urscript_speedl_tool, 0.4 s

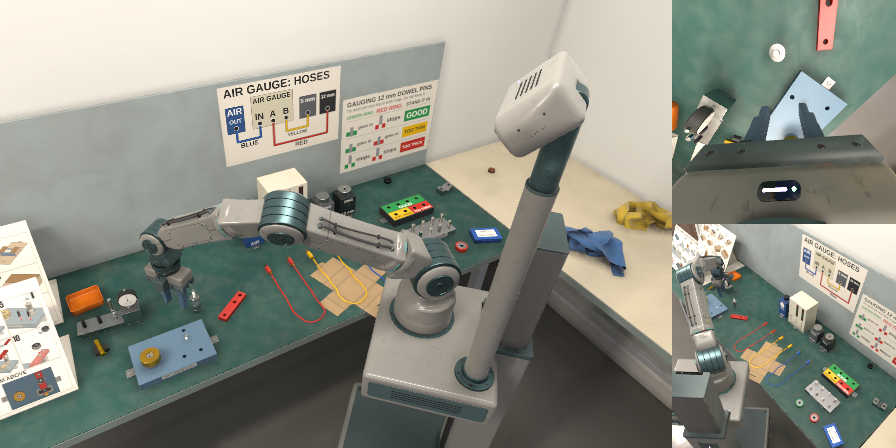R -395 987 873, -1 100 0, 93 1 -38, 42. Base. Camera 1908, 2 63 77, 100 -3 0

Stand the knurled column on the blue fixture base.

speedl(in_tool([0.146, 0.004, -0.030, -0.01, 0.01, -1.29]), a=5)
rq_move(159)
set_base([0.000, 0.000, 0.000])
